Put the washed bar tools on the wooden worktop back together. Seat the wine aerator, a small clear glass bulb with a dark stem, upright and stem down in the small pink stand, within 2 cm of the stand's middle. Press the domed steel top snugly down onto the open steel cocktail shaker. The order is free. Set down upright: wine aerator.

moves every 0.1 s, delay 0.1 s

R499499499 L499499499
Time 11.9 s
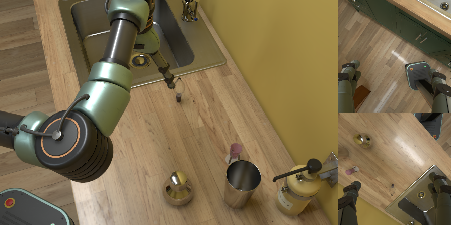C554 R482667399500600500410500544126t500425646i512574647m488574647e460628325 L291656478515595528577507436126t500575645i512426647m488426647e209621436

R499498499 L499498499e500498500
R499493499e500495500 L499494499e500496501
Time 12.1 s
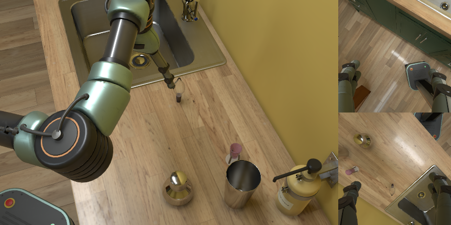C554 R482667399500600500410500544126t500425646i512574647m488574647e460627325 L291656478515595528577507436126t500575645i512426647m488426647e209620436

R499487499e500489500 L499488499e500490501
R499482499e500482500 L499482499e500483500
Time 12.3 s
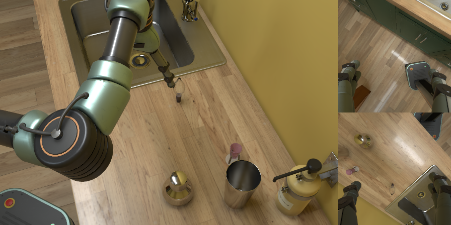C554 R482664399500600500410500544126t500425646i512574647m488574647e460625325 L291654478515595528577507436126t500575645i512426647m488426647e209618436

R499477499e499474500 L499477499e501471494
R499472499e497465499 L499472499e502456484
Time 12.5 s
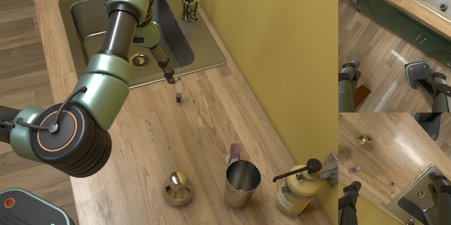C554 R482660399500600500410500544126t500425646i512574647m488574647e460620325 L291649478515595528577507436126t500575645i512426647m488426647e209613435

R499472499e497466499 L499472499e502458485
R500475498e499473500 L499475498e501471495
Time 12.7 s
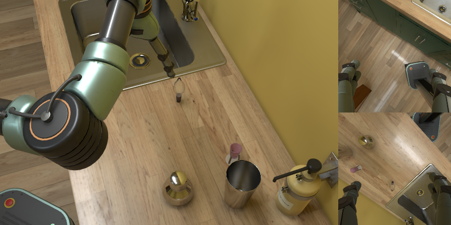C554 R482654399500600500410500544126t500425646i512574647m488574647e459613325 L291643478515595528577507436126t500575645i512426647m488426647e210603432

R499478499e500479500 L500478499e500480501
R499477500e500478500 L499478500e500479501
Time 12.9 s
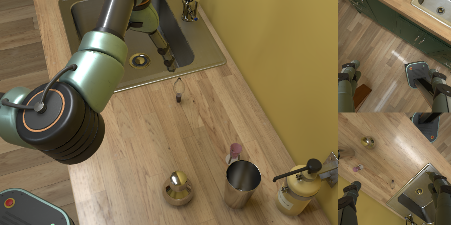C554 R482649399500600500410500544126t500425646i512574647m488574647e459608325 L291638478515595528577507436126t500575645i512426647m488426647e210599432

R499477500e500478500 L499478500e500477499
R499477499e500477500 L499477499e500477499
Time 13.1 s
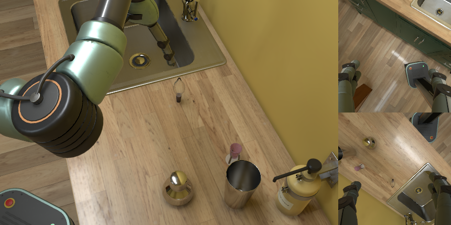C554 R482645399500600500410500544126t500425646i512574647m488574647e459603325 L291634478515595528577507436126t500575645i512426647m488426647e210594432

R499476498e500477500 L499476499e500476499
R499477498e500478500 L499477498e500478500
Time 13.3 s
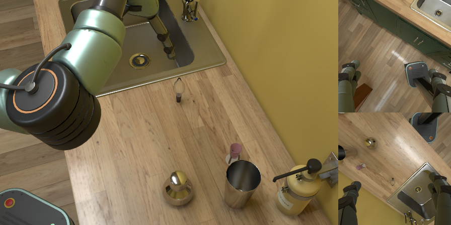C554 R482640399500600500410500544126t500425646i512574647m488574647e459599325 L291629478515595528577507436126t500575645i512426647m488426647e210589431

R499477499e500477500 L499477499e500477500
R499478500e500479500 L499478499e500480502
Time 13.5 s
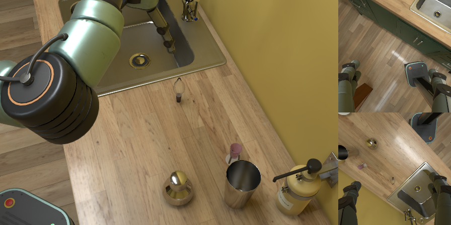C554 R482635399500600500410500544126t500425646i512574647m488574647e459594325 L291624478515595528577507436126t500575645i512426647m488426647e210584431

R499478500e500479500 L499478500e500480502
R499478499e501480500 L499478499e500480502
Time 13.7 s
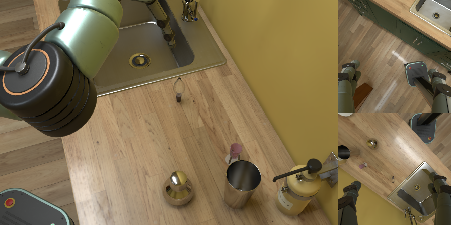C554 R482631399500600500410500544126t500425646i512574647m488574647e459590325 L291620478515595528577507436126t500575645i512426647m488426647e210580432

R499476499e500477500 L499477499e500476499
R499476498e500478500 L499477498e500478500
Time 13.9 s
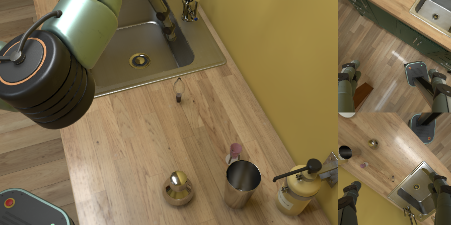C554 R482627399500600500410500544126t500425646i512574647m488574647e459585325 L291615478515595528577507436126t500575645i512426647m488426647e210576432

R499478498e501482500 L499479498e499484505
R499484499e504493501 L499484499e498502518
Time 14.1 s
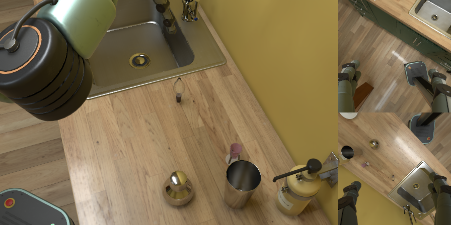C554 R482622399500600500410500544126t500425646i512574647m488574647e459581325 L291611478515595528577507436126t500575645i512426647m488426647e210572432

R499489500e504497501 L499490500e498505516
L499496500
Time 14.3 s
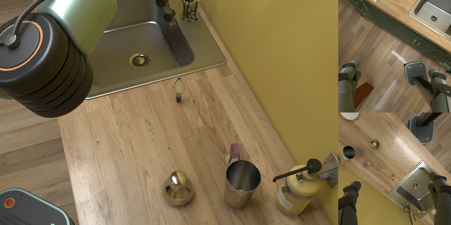C554 R482620399500600500410500544126t500425646i512574647m488574647e460581325 L291609478515595528576507436126t500575645i512426647m488426647e209573437

hold
hold
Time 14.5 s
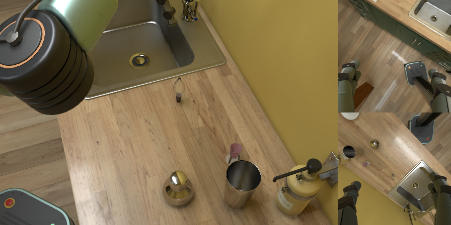C554 R482620400500600500410500544126t500425646i512574647m488574647e460580325 L291609478515595528577507436126t500575645i512426647m488426647e209573437

hold
hold
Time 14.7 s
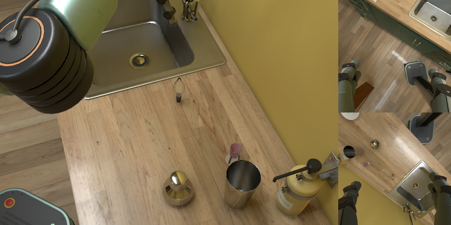C554 R482620399500600500410500544126t500425646i512574647m488574647e460580325 L291609478515595528577507436126t500575645i512426647m488426647e209573437

hold
R501503499500499500500
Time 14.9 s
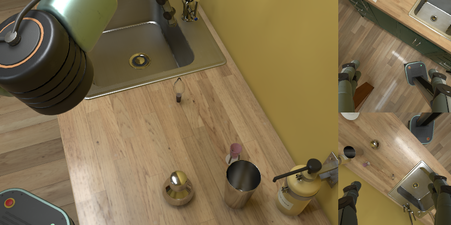C554 R482620399500600500410500544126t500425646i512574647m488574647e460580325 L291608478515595528577507436126t500575645i512426647m488426647e209573437

R506511499499497499500
R512523499497494498500
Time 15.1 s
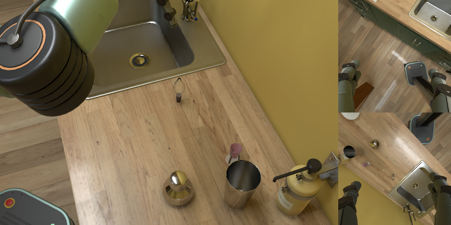C554 R483622399500600500410501543126t500425646i512574647m488574647e461583326 L291609478515595528577507436126t500575645i512426647m488426647e209573437

R519536498495491497500
R523547494494488497500
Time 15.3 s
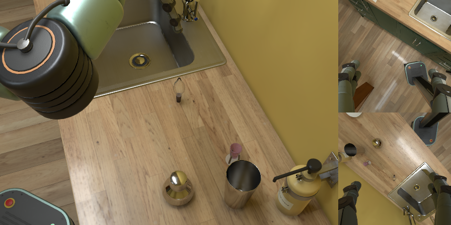C554 R487629399502600496407504537126t500425646i512574647m488574647e462584327 L291609478515595528577507436126t500575645i512426647m488426647e209573437

R525557490492485497500e506533506
R526567484490483496500e503533504
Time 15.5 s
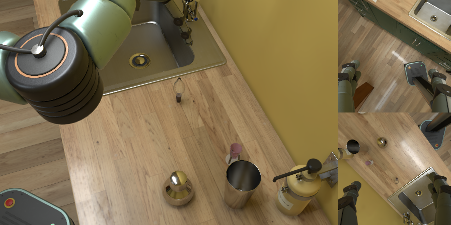C554 R492641397504600491404507527126t500425646i512574647m488574647e463592328 L291609478515595528577507436126t500575645i512426647m488426647e209573437

R525573475487481496500e499534501
R520578468486479498500e498541499 Le500500500
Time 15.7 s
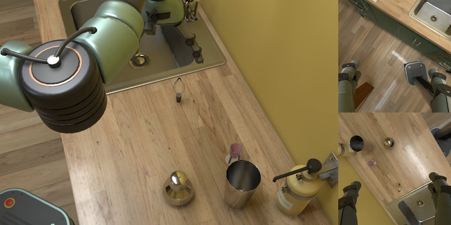C554 R498656393509598483401511513126t500425646i512574647m488574647e463599328 L291609478515595528577507436126t500575645i512426647m488426647e209573436

R516577460484479499500
R510572455483480499500
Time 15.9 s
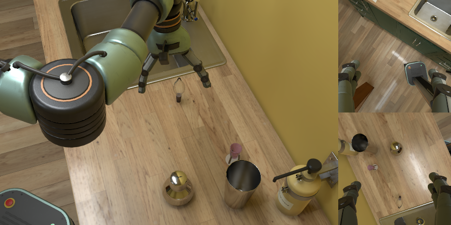C554 R502672385512596474401512497126t500425646i512574647m488574647e462608328 L291608478515595528577507436126t500575645i512426647m488426647e209573437

R505566451483480501500
R501557450484481502500
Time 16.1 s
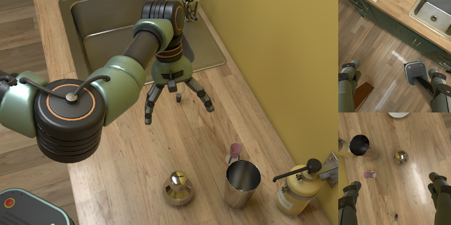C554 R503687374516592464402510481126t500425646i512574647m488574647e460615326 L291609478515595528577507436126t500575645i512426647m488426647e209573437

R497545455486484502500
R495536461488487502500
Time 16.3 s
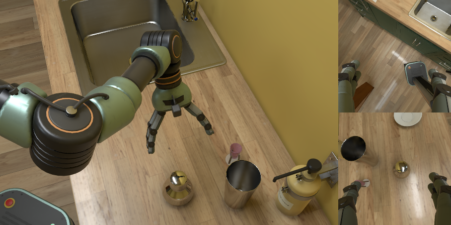C554 R503697364519588457405505468126t500425646i512574647m488574647e457619323 L291608478515595528577507436126t500575645i512426647m488426647e209573437

R496524472491491502500
R497513483494495501500
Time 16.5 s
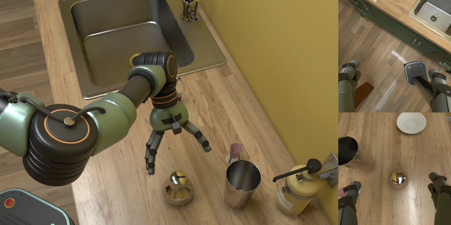C554 R503702358521585452408501462126t500425646i512574647m488574647e455622321 L291608478515595528577507436126t500575645i512426647m488426647e209573437

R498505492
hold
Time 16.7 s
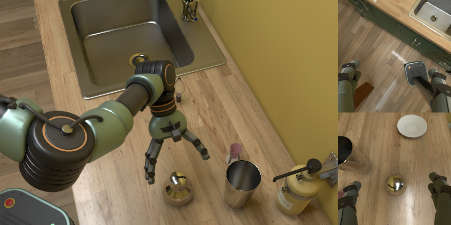C554 R502704356522584451408500460126t500425646i512574647m488574647e454624321 L291608478515595528577507436126t500575645i512426647m488426647e209573437

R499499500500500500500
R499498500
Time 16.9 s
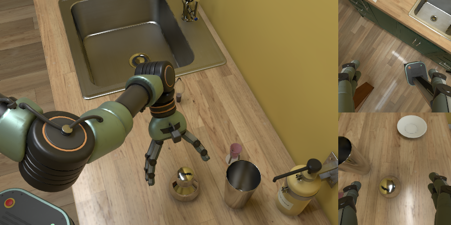C554 R502704356522584450408500460126t500425646i512574647m488574647e454624321 L291609478515595528577507436126t500575645i512426647m488426647e209573437

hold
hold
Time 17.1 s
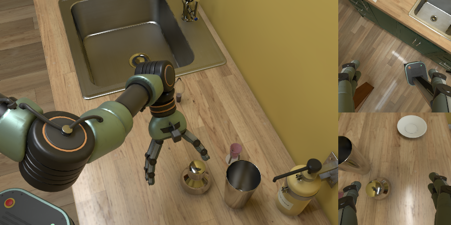C554 R502704356522584450408500460126t500425646i512574647m488574647e454624321 L291609478515595528577507436126t500575645i512426647m488426647e209573437

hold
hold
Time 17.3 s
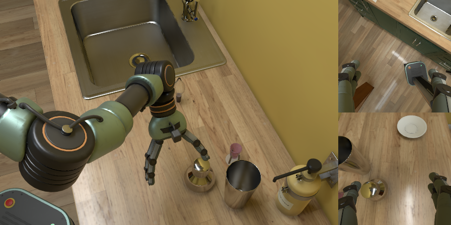C554 R502704356522584450408500460126t500425646i512574647m488574647e454624321 L291609478515595528577507436126t500575645i512426647m488426647e209573437

R507500504501500500500t500505500i500495500m500495500
R516501508t500512500i500488500m500488500
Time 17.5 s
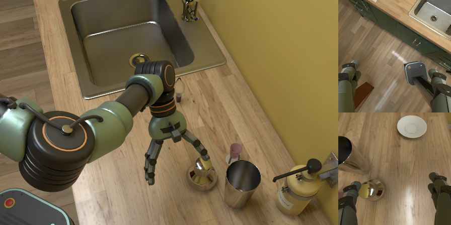C554 R504704357522584451408500460126t500426646i512573647m488573647e454625321 L291609478515595528577507436126t500575645i512426647m488426647e209573437

R523505513502500501500i500489500m500489500
R527509515502500501500t500510499i500489499m500489499
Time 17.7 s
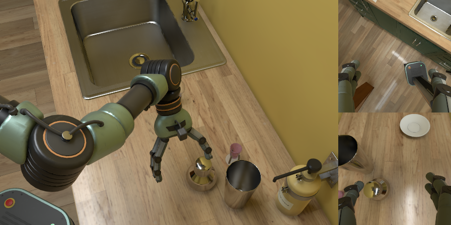C554 R508705359521585452408500460111t500435646i512563647m488563647e452633325 L291608478515595528577507436126t500575645i512426647m488426647e209573437

R521518513502500501500t500507500i500489500m500489500
R513526508t500506500i500489500m500489500
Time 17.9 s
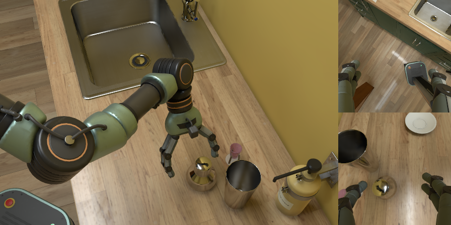C554 R513708362519586453408499460100t500440646i512557647m488557647e451640332 L291608478515595528577507436126t500575645i512426647m488426647e209573437

R506529504t500506500i500488500m500488500
R501525500t500506500i500489500m500489500
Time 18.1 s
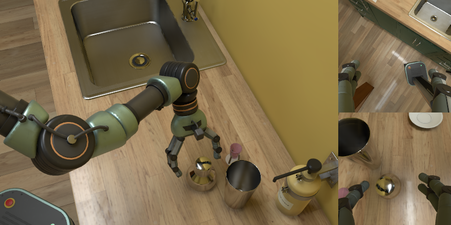C554 R515715364519586453408499460090t500443646i512550647m488550647e448645337 L291609478515595528577507436126t500575645i512426647m488426647e209573437

R499519499t500507500i500490500m500490500
R499513498t500508500i500495500m500495500
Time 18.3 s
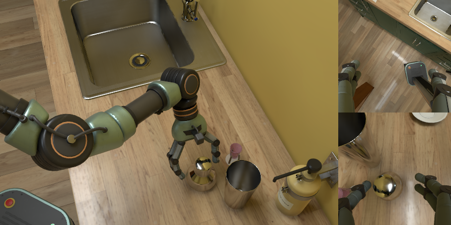C554 R515719364520586453408499460080t500447646i512544647m488544647e447648339 L291608478515595528577507436126t500575645i512426647m488426647e209574437

R499507499t500509500i500496500m500496500
Rt500498500i500499500m500499500
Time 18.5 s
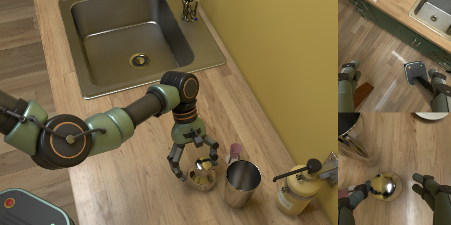C554 R515721363520586453408499460073t500452646i512542647m488542647e446649340 L291608478515595528577507436126t500575645i512426647m488426647e209573437

R499499500t500503500i500494499m500494499
Rt500516498i500485498m500485498
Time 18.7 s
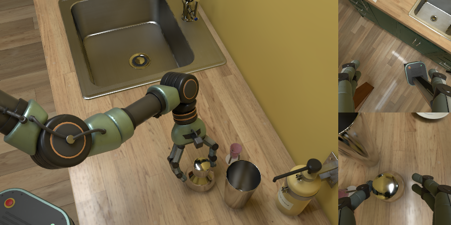C554 R515721364520586453408500460072t500451646i512540647m488540647e446649340 L291609478515595528577507436126t500575645i512426647m488426647e209573437

Rt500530495i500477496m500477496
Rt500501500i500499501m500499501
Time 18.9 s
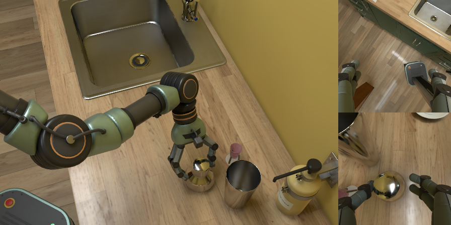C554 R515721364520586453408500460045t500466644i512528645m488528645e446649340 L291609478515595528577507436126t500575645i512426647m488426647e209573437

R499498499t500493501i500512502m500512502
R499497498t500488502i500516502m500515502
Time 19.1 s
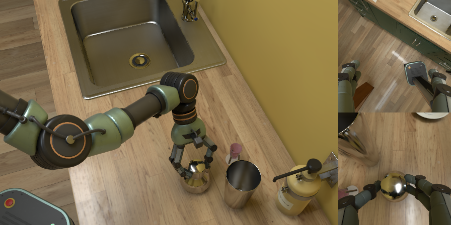C554 R515721364520586453408500460052t500462645i512532646m488532646e446649339 L291608478515595528577507436126t500575645i512426647m488426647e209573437

Rt500496500i500509500m500509500
Rt500499500i500503500m500503500
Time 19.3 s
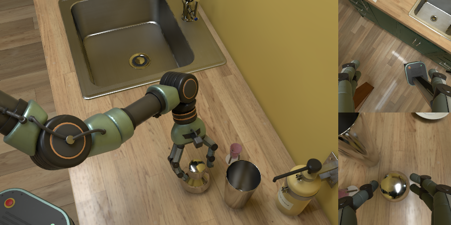C554 R515720363520586453408500460065t500458646i512540647m488540647e447648339 L291608478515595528577507436126t500575645i512426647m488426647e209573437

hold
Rm500499500
R499500500t500505500i500495500m500495500
R498500502
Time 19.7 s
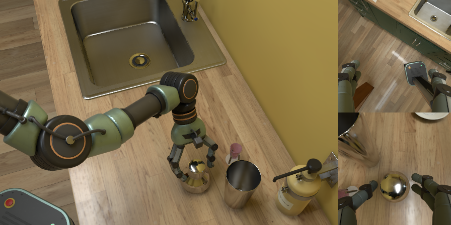C554 R515721363520586453408500460063t500459646i512540647m488540647e446649339 L291608478515595528577507436126t500575645i512426647m488426647e209573437

R498500503t500505500i500495500m500495500
Rt500505500i500495500m500495500
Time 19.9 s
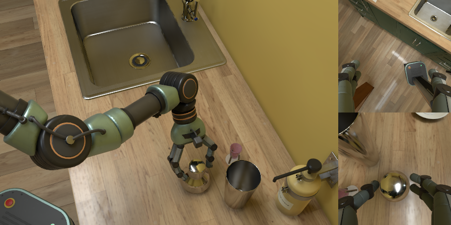C554 R515721364520586453408500460056t500463646i512536647m488536647e446649340 L291609478515595528577507436126t500575645i512426647m488426647e209573437

Rt500505500i500495500m500495500
Rt500505500i500495500m500495500
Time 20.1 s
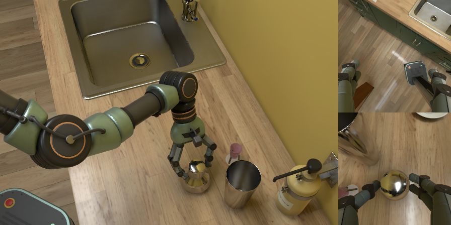C554 R515721364520586453408500460051t500466646i512533647m488534647e446649340 L291609478515595528577507436126t500575645i512426647m488426647e209573437

Rt500505500i500495500m500494500
Rt500505500i500494500m500494500
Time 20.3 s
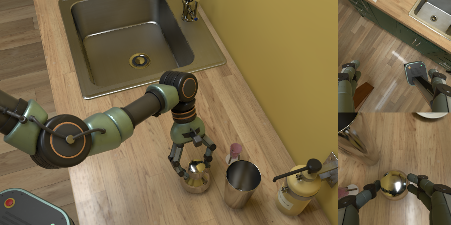C554 R515721364520586453408500460045t500468646i512531647m488531647e446649340 L291609478515595528577507436126t500575645i512426647m488426647e209573437

Rt500505500i500494500m500494500
Rt500501500i500494500m500494500
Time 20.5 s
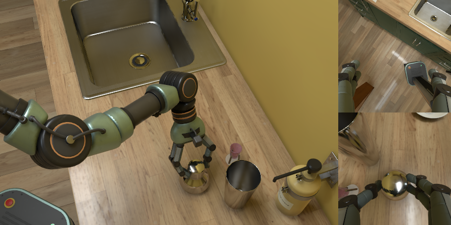C554 R515721364520586453408500460041t500470646i512528647m488528647e446649340 L291608478515595528577507436126t500575645i512426647m488426647e209573437

Rt500511497i500492498m500492498
Rt500522492i500485495m500485495
Rt500531487i500479492m500479492
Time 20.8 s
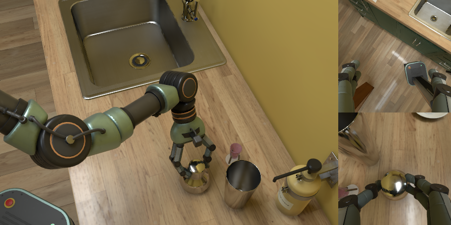C554 R515721364520586453408500460038t500471645i512527647m488526647e446649340 L291609478515595528577507436126t500575645i512426647m488426647e209573437

hold
Rt500530488i500478492m500477492
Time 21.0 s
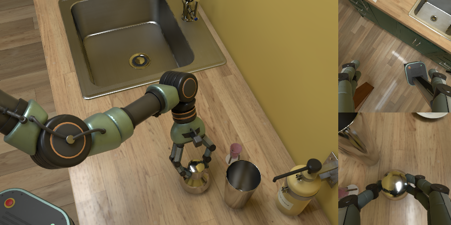C554 R515721364520586453408500460037t500472645i512527646m488526646e446649340 L291608478515595528577507436126t500575645i512426647m488426647e209573437

Rt500529489
hold
R499494499
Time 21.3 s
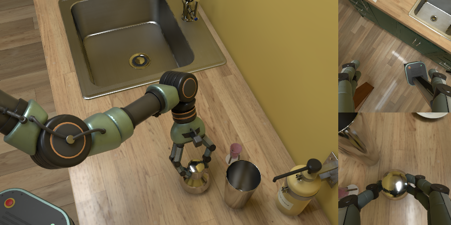C554 R515721364520586453408500460037t500472645i512527646m488526646e446649340 L291608478515595528577507436126t500575645i512426647m488426647e209573437

R499486499500499500500
R499476499500498500500
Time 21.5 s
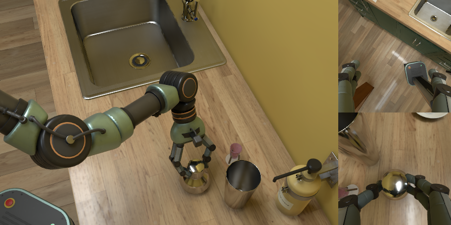C554 R514720364520586453408500460037t500472645i512526646m488526646e447648338 L291609478515595528577507436126t500575645i512426647m488426647e209573437

R499466499500497500500
R500456499501497500500
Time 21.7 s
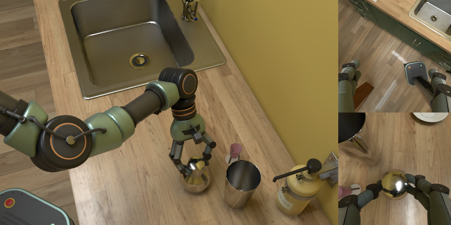C554 R514714364521586454409500458037t500472645i512526646m488526646e449644335 L291609478515595528577507436126t500575645i512426647m488426647e209573437

R500448498501497500500
R501445499500497500500
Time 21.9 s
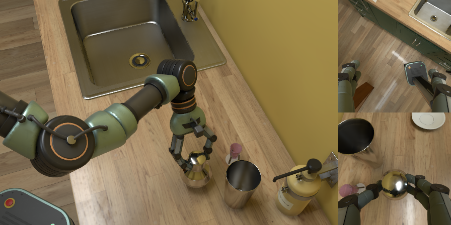C554 R515705364522586455410500456037t500472645i512526646m488526646e453635330 L291608478515595528577507436126t500575645i512426647m488426647e209573437

R503444499500497500500
R509448500500498500500
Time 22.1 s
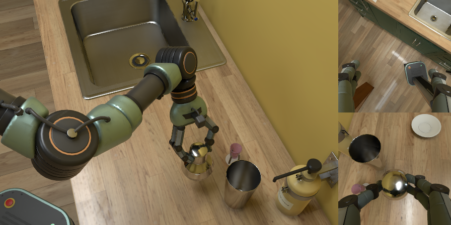C554 R515694364524586455411500454037t500472645i512526646m488526646e457623326 L291608478515595528577507436126t500575645i512426647m488426647e209573437

R517459501500498501500
R526473501500497501500
